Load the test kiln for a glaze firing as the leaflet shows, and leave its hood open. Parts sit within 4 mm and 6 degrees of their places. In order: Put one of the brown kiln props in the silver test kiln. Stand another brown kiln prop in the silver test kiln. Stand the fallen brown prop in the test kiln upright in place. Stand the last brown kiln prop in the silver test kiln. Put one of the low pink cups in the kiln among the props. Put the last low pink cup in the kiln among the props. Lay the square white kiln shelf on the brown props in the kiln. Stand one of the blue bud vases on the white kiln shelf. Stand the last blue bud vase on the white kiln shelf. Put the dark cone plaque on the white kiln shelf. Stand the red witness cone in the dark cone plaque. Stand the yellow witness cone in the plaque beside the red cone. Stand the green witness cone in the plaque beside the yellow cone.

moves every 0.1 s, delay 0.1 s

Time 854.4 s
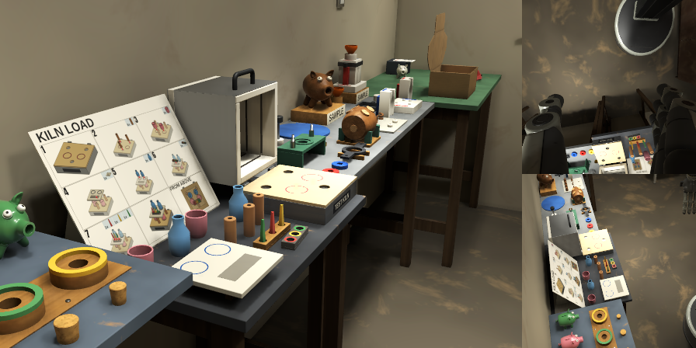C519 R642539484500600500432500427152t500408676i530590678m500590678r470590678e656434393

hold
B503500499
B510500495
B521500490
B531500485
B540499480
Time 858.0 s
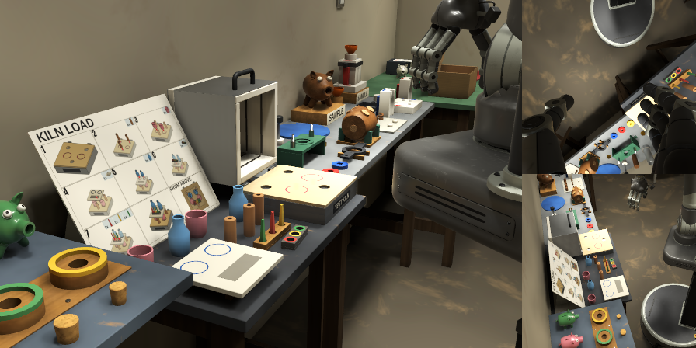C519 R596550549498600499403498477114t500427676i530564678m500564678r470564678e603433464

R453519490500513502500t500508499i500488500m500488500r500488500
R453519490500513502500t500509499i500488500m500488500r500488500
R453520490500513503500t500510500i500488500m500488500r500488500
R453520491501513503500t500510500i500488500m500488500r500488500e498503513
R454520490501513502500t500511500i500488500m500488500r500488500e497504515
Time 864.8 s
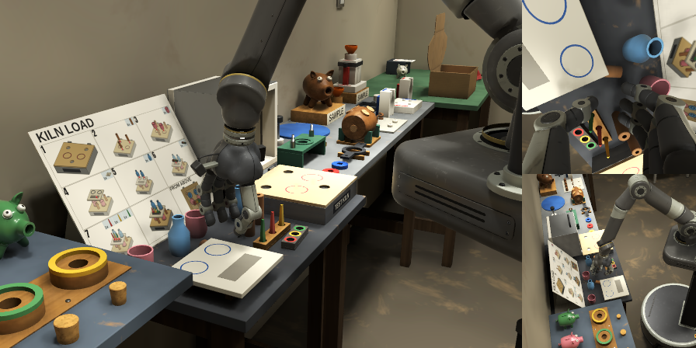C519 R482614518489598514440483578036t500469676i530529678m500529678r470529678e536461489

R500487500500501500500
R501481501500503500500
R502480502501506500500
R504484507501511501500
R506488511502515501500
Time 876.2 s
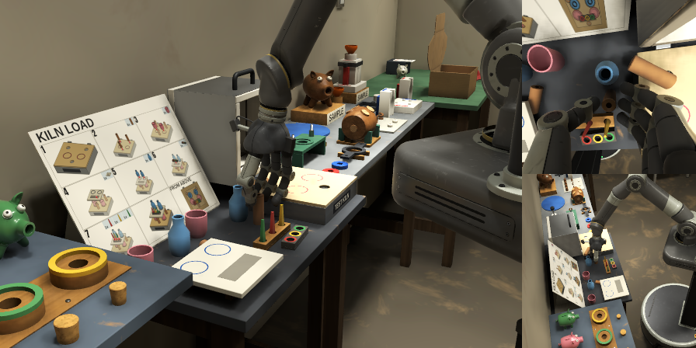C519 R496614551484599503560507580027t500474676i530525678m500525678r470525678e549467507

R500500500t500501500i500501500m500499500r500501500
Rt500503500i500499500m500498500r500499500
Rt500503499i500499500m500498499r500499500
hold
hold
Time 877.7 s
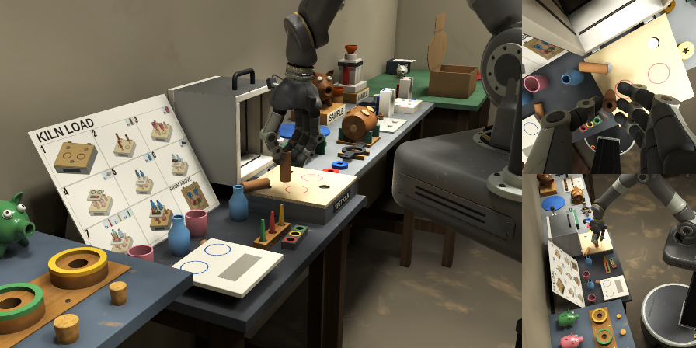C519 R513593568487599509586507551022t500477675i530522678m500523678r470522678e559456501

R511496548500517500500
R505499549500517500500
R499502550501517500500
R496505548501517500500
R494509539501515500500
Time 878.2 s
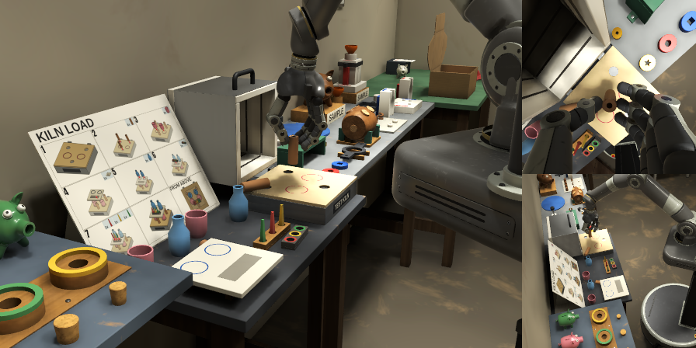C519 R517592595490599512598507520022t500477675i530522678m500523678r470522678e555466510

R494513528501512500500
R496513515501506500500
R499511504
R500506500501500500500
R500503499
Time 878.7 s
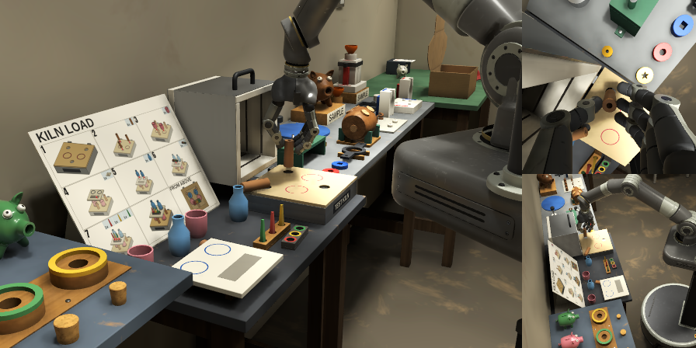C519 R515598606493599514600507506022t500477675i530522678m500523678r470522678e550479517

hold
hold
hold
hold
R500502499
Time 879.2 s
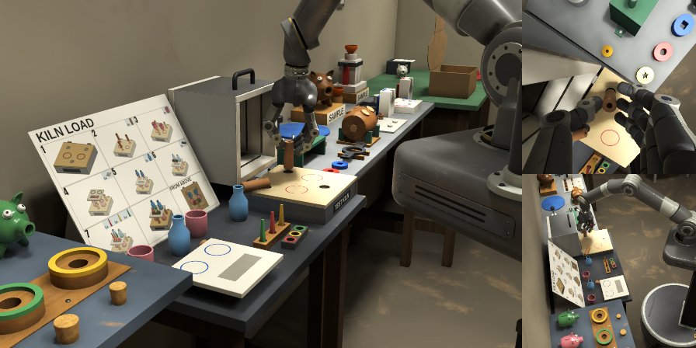C519 R515599606493599514600507506022t500477675i530522678m500523678r470522678e550479517

R500503499
R500504499
R500504500
R500504500
R500503500
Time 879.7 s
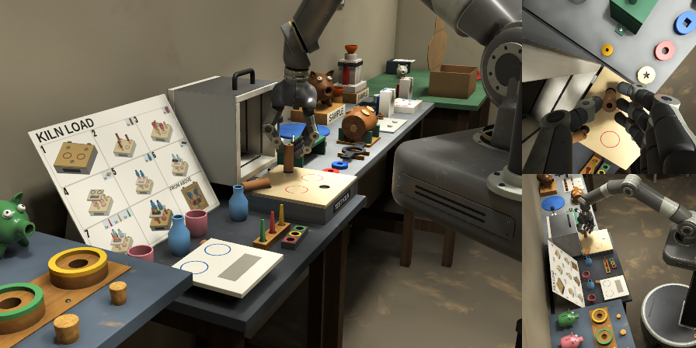C519 R515601605493599514600507506022t500477675i530522678m500523678r470522678e550480517

R501503500
R501503500
R500503500
hold
hold
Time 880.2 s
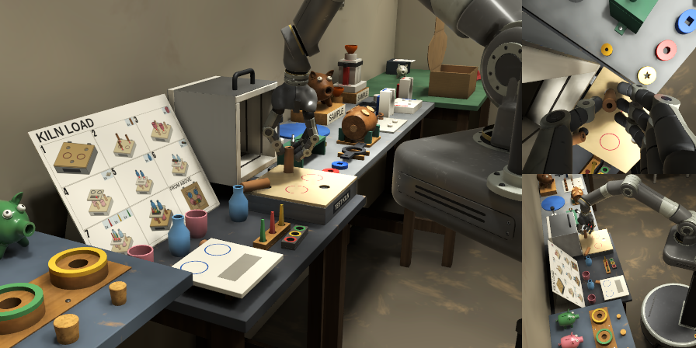C519 R515602605493599514600507506022t500477675i530522678m500523678r470522678e550481518

R500500499
hold
R500500500
hold
Rm500497500
hold
R501501500
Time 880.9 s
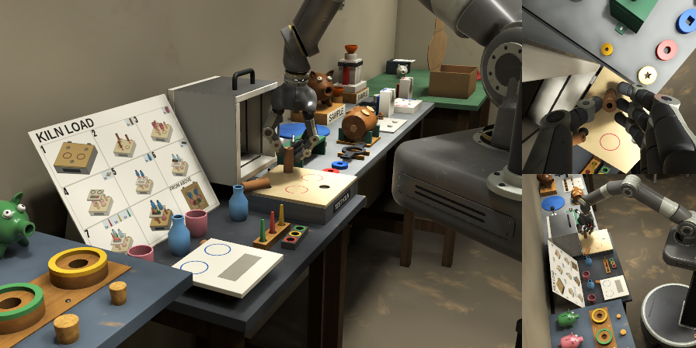C519 R515603605493599514600507506022t500477675i530522678m500523678r470522678e549481518

R500502500t500501500m500498499
Rm500499500
R500501500t500499500i500501500m500501500r500501500
Rt500498500i500503500m500503500r500503500
Rt500496500i500504500m500504500r500504500
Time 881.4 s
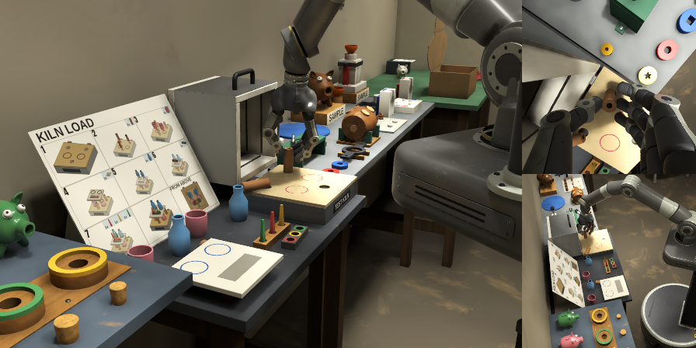C519 R515603605493599514600507506023t500476675i530522678m500523679r470522678e549481518

Rt500495500i500505500m500505500r500505500
Rt500495500i500504500r500504500
Rt500496500
hold
hold
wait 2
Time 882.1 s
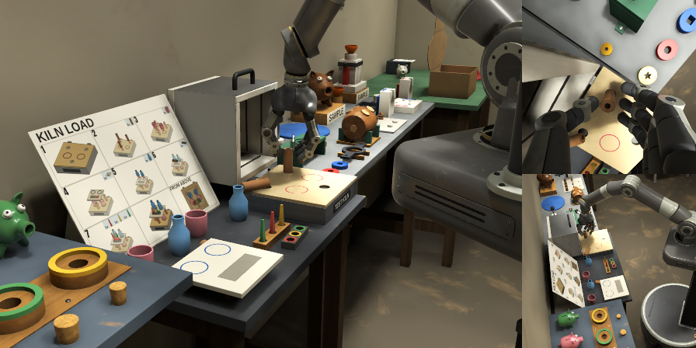C519 R515603605493599514600507506035t500470676i530528678m500528679r470528678e549481518

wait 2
R500493500
R500487500
R500485499
R500486499
R500491500
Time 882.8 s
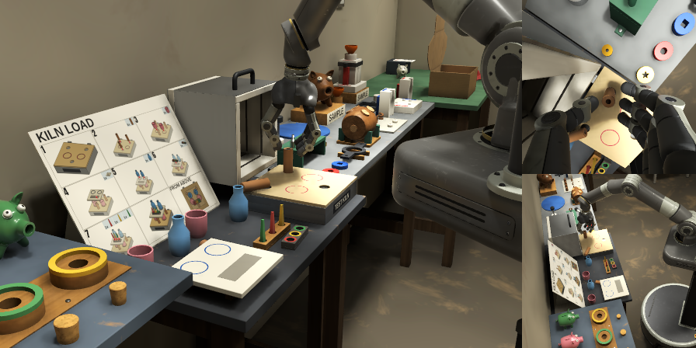C519 R515598605492599514600507506035t500470676i530528678m500528679r470528678e550479516

hold
hold
Rt500499501i500501500m500501500r500501500
Rt500491503i500513503m500509502r500513503
Rt500472507i500546504m500529505r500546504
Rt500451504i500577491m500543503r500577491
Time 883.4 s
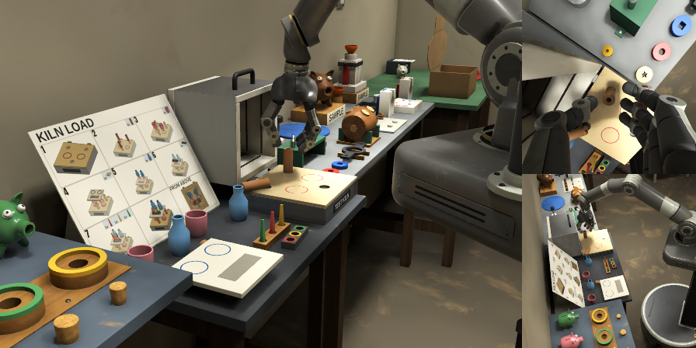C519 R515597605493599514600507506044t500466677i530535680m500533680r470535680e550478516

Rt500447497i500573482m500551497r500573482
Rt500463495m500537495
Ri500518489m500521495r500518489
Rt500489496i500513490r500513490
Ri500510492m500502499r500510492
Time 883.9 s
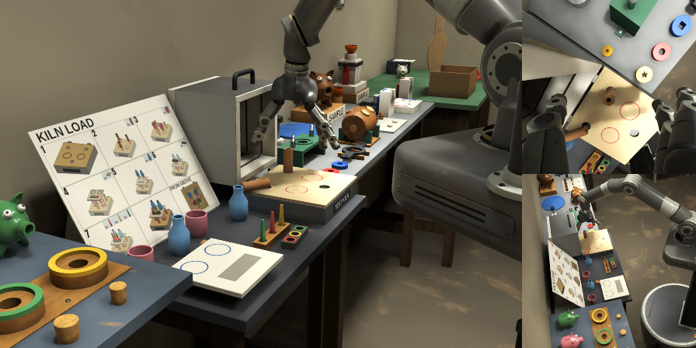C519 R515597605493599514600507506152t500411678i530617663m500590678r470617663e550478516

Rt500501498m500496499
R501500499500498500500t500511499i500503497m500488500r500503497
R501500496500495500500m500488500
R502499492501490499500t500510500m500489500
R503499489501486499500t500508500m500489500
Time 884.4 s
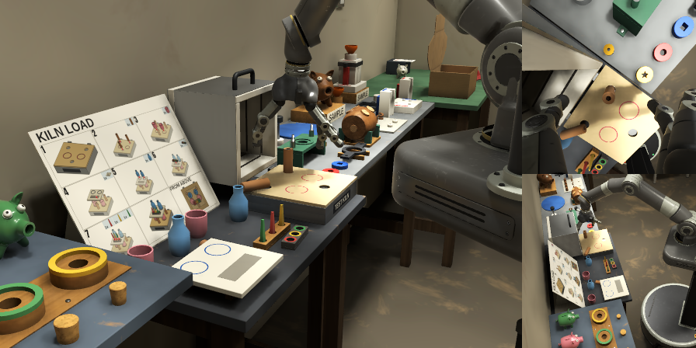C519 R516597604492599514599506511136t500419676i530622659m500578678r470622659e551477516

R504500487501484499500t500507500m500489500
R504500487501482498500t500506500m500489500e512489498
R504499486502482498500t500506499m500489500
R503499485502482499500t500507500m500489500
R502500485501482499500t500508500m500489500
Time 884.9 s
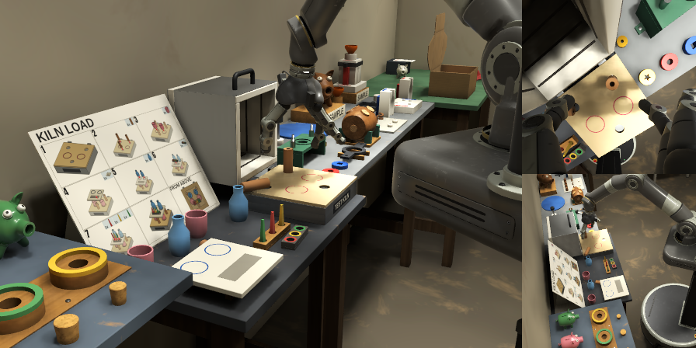C519 R518596597490599514590502543110t500428676i530621660m500562678r470621660e556471514

R501500486501482499500t500509500m500489500
R501500486502482499500t500509500m500488500
R499499485502482499500t500509500m500488500
R497499485502482500500t500509500m500488500
R496501486501482500500t500509500m500488500
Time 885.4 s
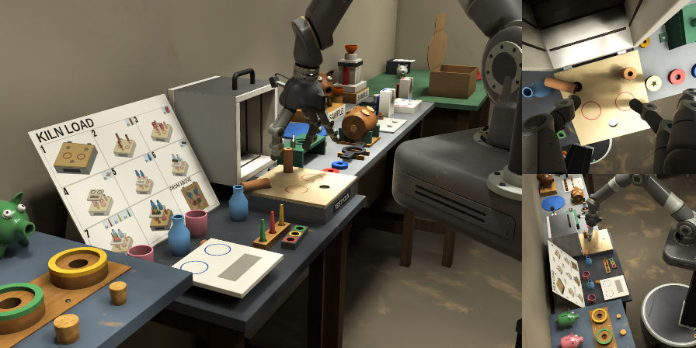C519 R517596588487598514566498575079t500441676i530621660m500543678r470621660e562465512

R495501487501482500500t500509500m500488500
R494500487502482500500t500509500m500489500
R492500488502482500500t500511500m500494500
R490501489502482500500t500512500m500496500
R489501491502482501500t500512500
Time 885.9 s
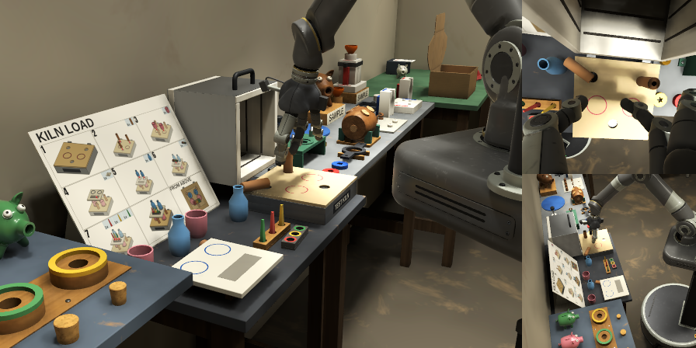C519 R514597581483598512540495592054t500453676i530621660m500530678r470621660e566463511

R489501491502482501500t500512500
R489502492501482501500t500502499m500498499
R488502493501482501500t500503499i500501499m500495499r500501499
R487502495502482501500t500505499i500503497m500500499r500503497
R487502495502482501500m500501501
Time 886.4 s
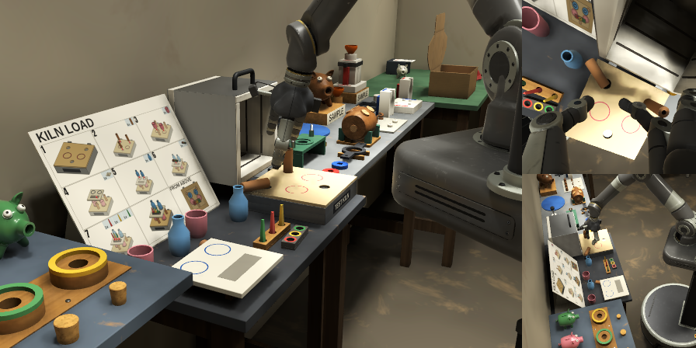C519 R507598577478597509505492600040t500463676i530621661m500526678r470621661e569464514

R487503495502482501500t500505500m500502501
R487503495501482502500t500501500m500499500
R487504496501482502500t500502500i500502498m500495499r500502498e510513512
R488505497501483502500t500502500i500505496m500501500r500505496
R489506498501484502500m500502500
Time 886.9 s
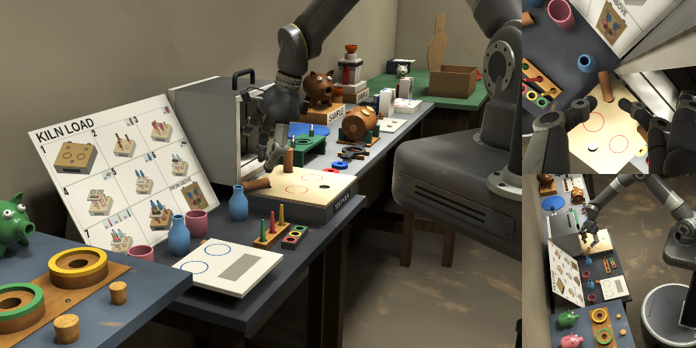C519 R499600574473596503470489595035t500468676i530620662m500526678r470620662e572469518

R491506498501486502500
R496508499501492501500i500504496r500504496
R500508500500497501500
R500505500
R500503500500500500500i500504496r500504496
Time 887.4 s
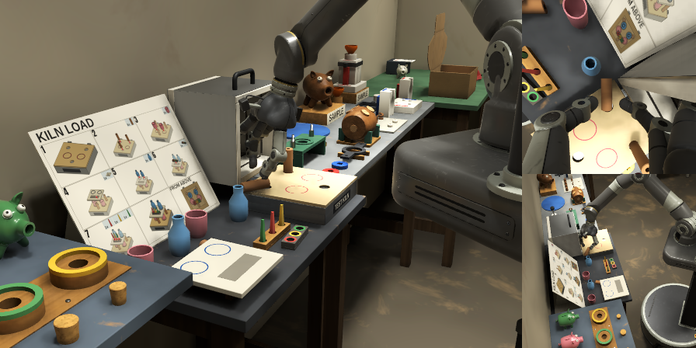C519 R497603574471596499455487588036t500469676i530622660m500528678r470622660e574475523

R500502499
hold
hold
hold
R499504500500499500500
R499508499
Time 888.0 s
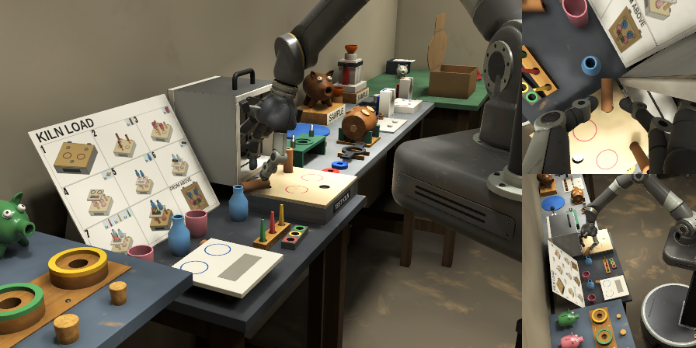C519 R497604573471596499455487588036t500469676i530622660m500529678r470622660e574475523

R499513499500499500500
R500516500
R501514500
R500509500
R500505500
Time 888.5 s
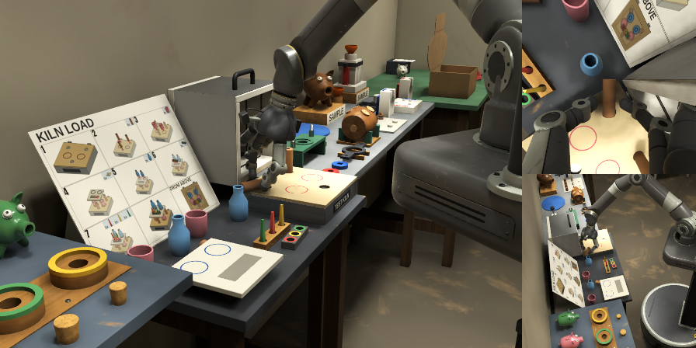C519 R496611573471596499453487587036t500469676i530622660m500529678r470622659e573480525

R500503500
hold
hold
Rt500499501
Rt500507500i500503497m500492500r500503497
Rt500501500m500498499
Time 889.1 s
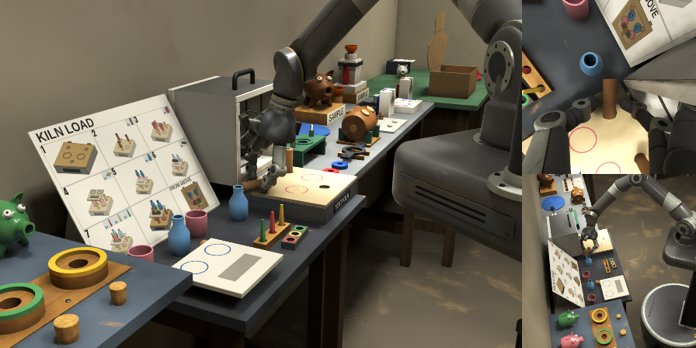C519 R496612573471596499453487588035t500470675i530622660m500528678r470622660e572480526

Rt500504499i500500499m500494498r500500499
Rt500505499i500496503m500492498r500496503
Rt500506499i500493505r500493506
Ri500494505r500494505
Rt500504499i500496503m500496499r500495503
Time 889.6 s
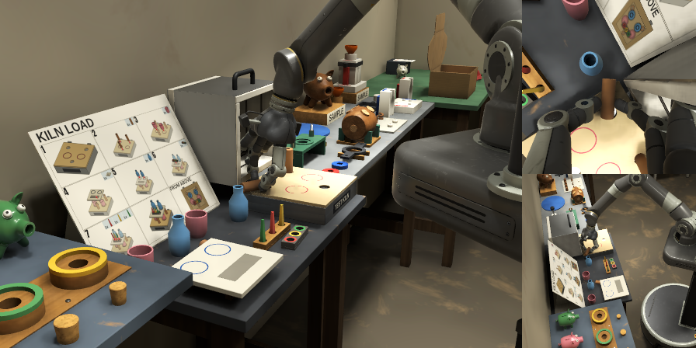C519 R496612573471596499453487587020t500476674i530612668m500519676r470614666e572481526

Rt500504500m500495499r500496503
Ri500498501r500496502
hold
Rt500504499m500494498r500497502
Ri500496502m500493498r500493505
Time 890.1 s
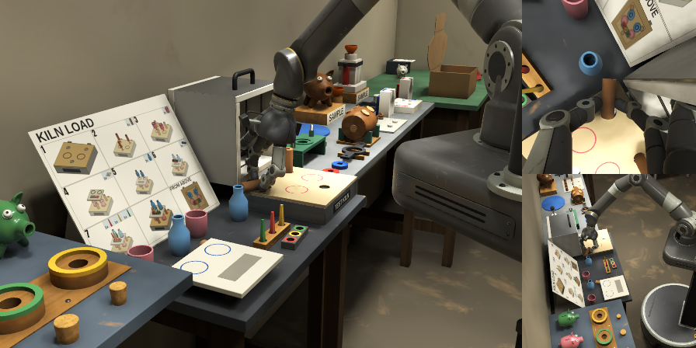C519 R496612573471596500453486587019t500477675i530608670m500519677r470610668e573480526

Ri500495503r500492505
Ri500495503r500496502
Rt500504499i500495503r500499501
R500500499r500495503
R501497499
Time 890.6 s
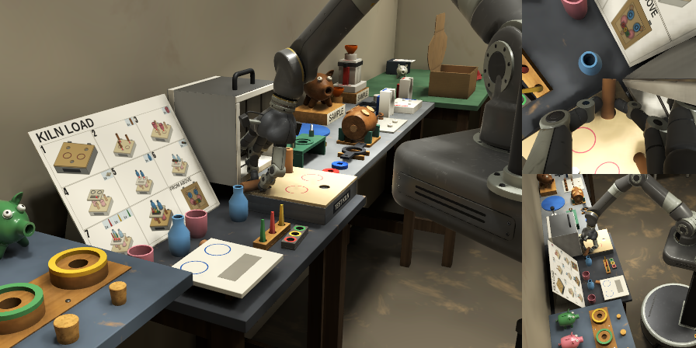C519 R496612573471596500453486587018t500477675i530602674m500519677r470610669e573480525

R505496498499501500500r500496503
R512497496499503500500r500496502
R520498494500505500500
R527499493500507500500t500503499i500501499m500496499r500501499
R530499492499508500500i500502498r500499500
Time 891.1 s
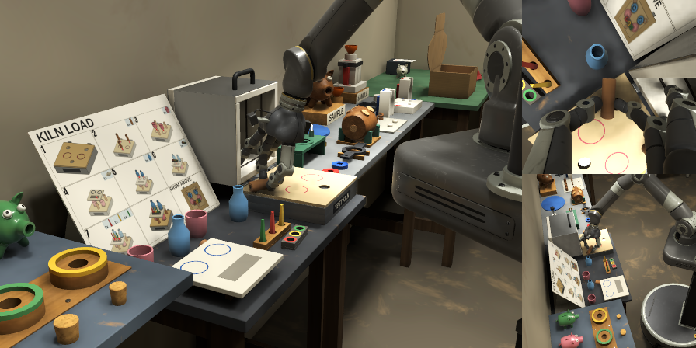C519 R503611571471596501458486590019t500477675i530601674m500519677r470604672e576477524

R529499492499508500500t500502500i500504497m500498500r500501499
R526500493500510499500i500505497r500501499
R523500493500513499500i500506497m500497499r500504497
R521500493500515500500t500502500i500505497r500504497
R522501493500516500500i500502499m500497499r500502499
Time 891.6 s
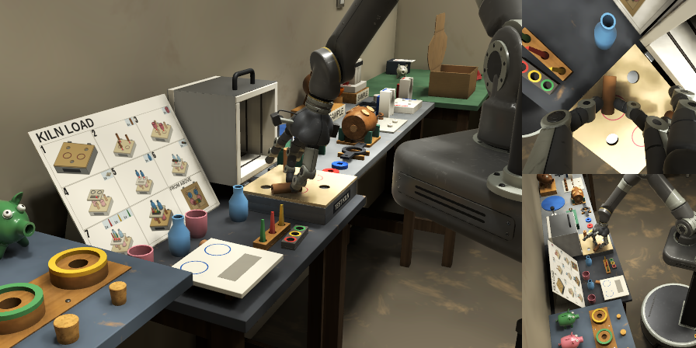C519 R517610567472596507478486597016t500478675i530607670m500518677r470606670e581468519

R521501494500515500500t500503499i500499500m500497499r500499501
R517500494500513499500i500496502m500496499r500496502
R514501496500510499500t500503499m500495499r500495503
R509502497500508500500i500497502
R506503499500505500500r500499501
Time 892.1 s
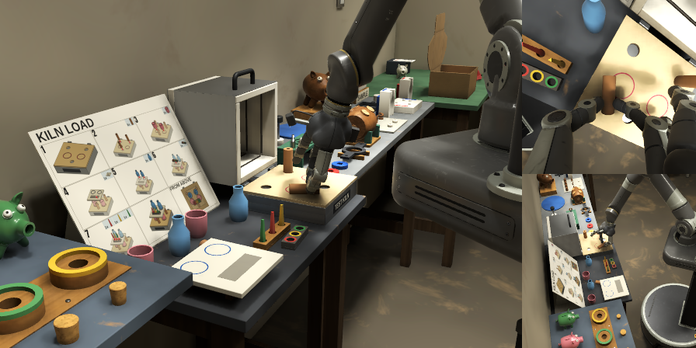C519 R527610565474596514503486599014t500479675i530605671m500516677r470604672e581462514

R503506499
R501507499t500501500m500498500
Rt500499500i500501499m500499500
Rt500498500m500501500
Rt500497500m500501499
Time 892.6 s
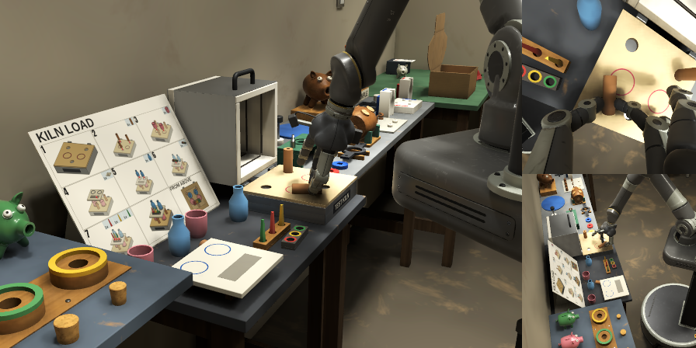C519 R528611565475595515506486599016t500479675i530603672m500519677r470604672e580462514

R500504499t500496500m500502499
Rt500492501i500506497m500506500r500506496
Rt500490501i500512492m500508501r500513491
Rt500488502i500514490r500516489
Rt500488502i500513490r500513491
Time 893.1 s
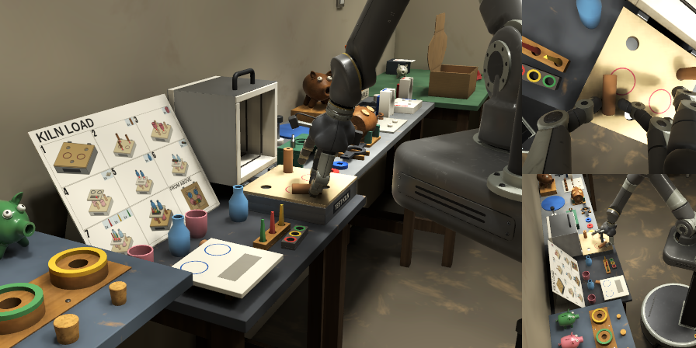C519 R528612565475596515506486599029t500475674i530612667m500527677r470611667e580462514

Rt500489502i500509493m500501500r500509493
R499502499499499499500t500490502i500506495r500505496
R498502499499500497500t500490502r500503497
R496503499499500494500t500492502
R494503499499500491500i500501499
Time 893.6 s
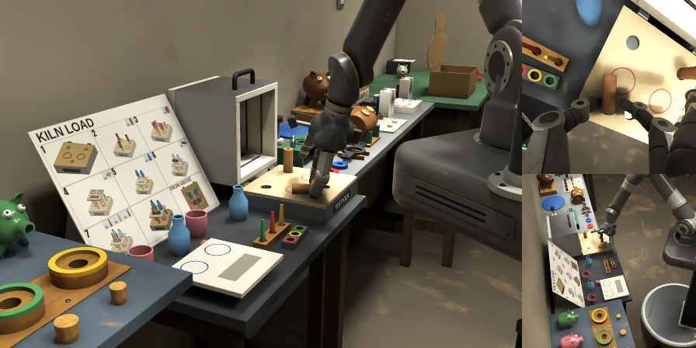C519 R528612565478597514506487599038t500468675i530624658m500529678r470624658e578462514

R492504499498500488500t500493502r500504496
R491504499498501485500t500494502r500503497
R490504499498501484500
R489504500498501483500t500496502r500503497
R490504500498501483500t500497502r500503497
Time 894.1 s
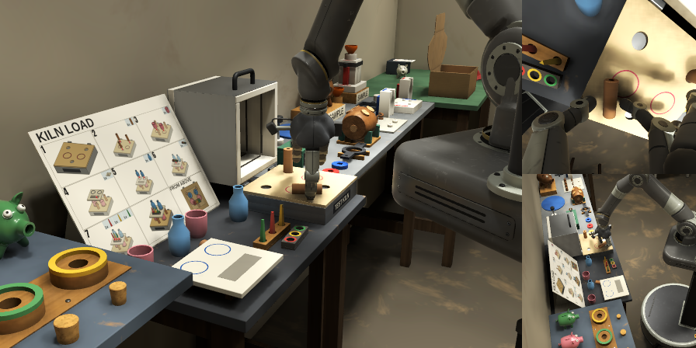C519 R525612564502600509504491599040t500466676i530624657m500529678r470620661e557464508

R490505500498501483500
R491505500499500484500t500498502r500503497
R491506500499500486500t500499501r500503497
R492506500499501489500r500503497
R494506500500500492500t500499501r500503497
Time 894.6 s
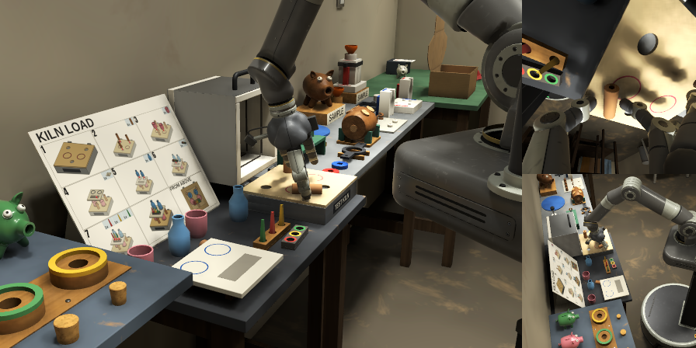C519 R522612565530595503504495600039t500466677i530624657m500529678r470618663e538473505

Rt500510500m500492501r500507494
Rt500503499m500499500
Rt500507498i500497503m500494498r500505496
Rt500510497i500493506m500491497r500497503
Ri500493506r500491507
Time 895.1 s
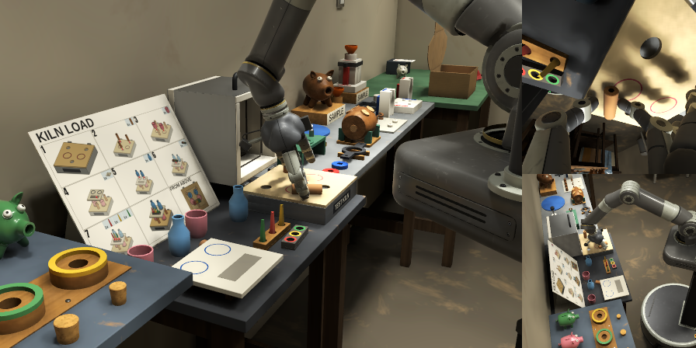C519 R521612564534594503504496600030t500470676i530623658m500524677r470622659e534477504

Rt500507499i500492506r500491507
R500504501501500499500i500492506r500492506
Rt500504500i500492506m500496499r500492505
Ri500492505r500492505
Ri500492505m500495499r500493504
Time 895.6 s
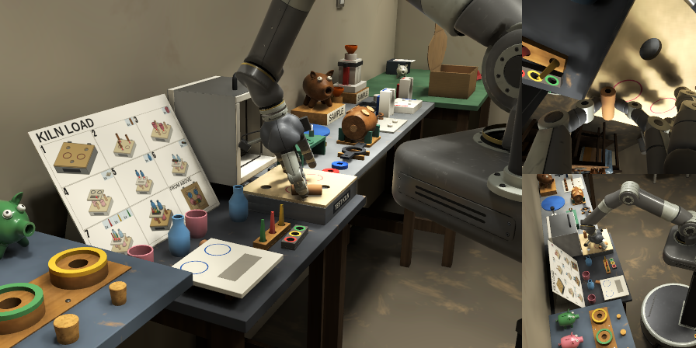C519 R521612564535594503504496600020t500476675i530611667m500519676r470609669e534477504

Rt500504499i500492505r500493504
Ri500492505r500494503
Rt500505499i500492504r500494503
Ri500494503r500495502
Ri500496502r500495502
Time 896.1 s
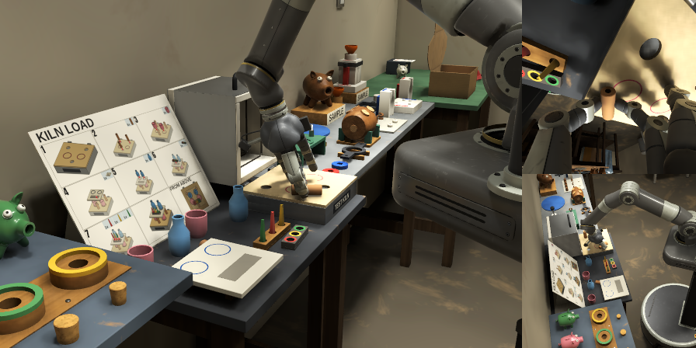C519 R521612564535594503504495600020t500476675i530599674m500519677r470600674e534477504

Rt500502500i500500501m500497499r500499500
Rt500499500i500503499m500499500r500503499
Rt500498500m500502500
Rt500497500m500503500
Rt500497500m500503500
hold
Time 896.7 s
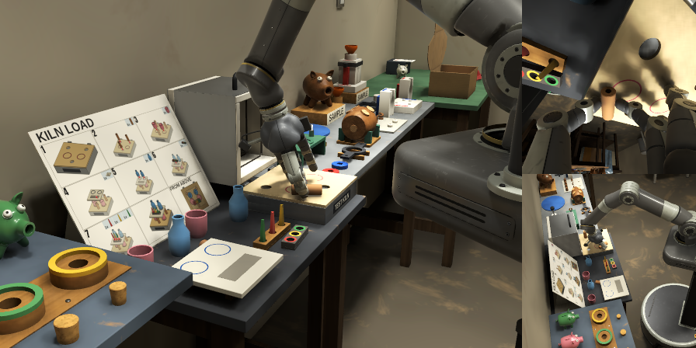C519 R521612565535594503504495600023t500475674i530600674m500521677r470600674e534477504

Rt500497501
R500503500t500496501m500501500
R499504500501499500500
R497504500502497501500t500496502
R495505499502496501500t500496502
R494506499502495501500t500496502
R494507499502496501500t500503502i500524483m500498501r500525483
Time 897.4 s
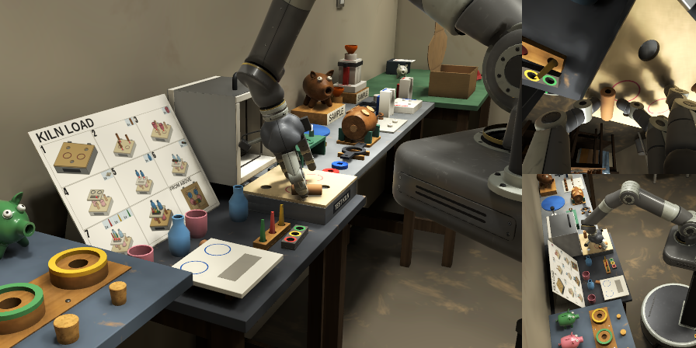C519 R520612565534594506501494600027t500473674i530600674m500523677r470600674e533477503

Rt500506502
Rt500506502i500520485m500497501
Rt500502501m500496500
Rt500499500m500498499
Rt500501500i500498502m500494498r500497502
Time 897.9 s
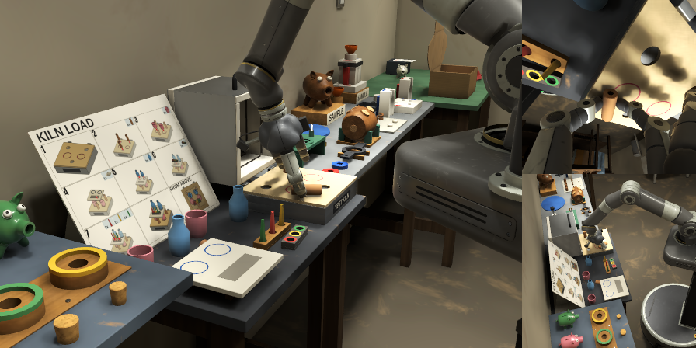C519 R519612564533594507498493600021t500477675i530624658m500522678r470624658e533476502

Rt500503499i500493506m500492497r500493506
Rr500493506
Rt500504499i500492506m500492497r500492506
Ri500492506r500492506
Ri500492506m500493498r500492506
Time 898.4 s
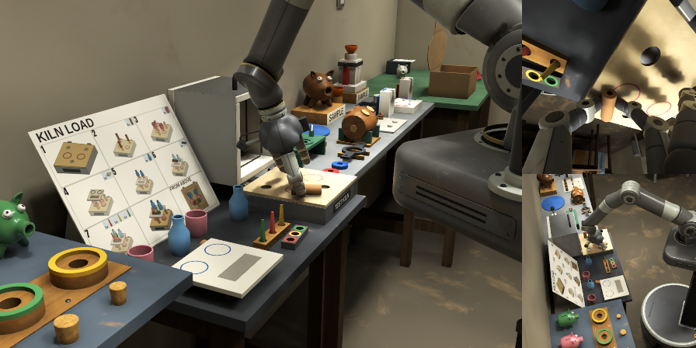C519 R519612564533594507498493600019t500477674i530616664m500520677r470615664e533476502

Ri500492505r500492505
Ri500492505r500492505
Ri500493505r500492505
Ri500492505r500492505
R498504501i500495502r500493504
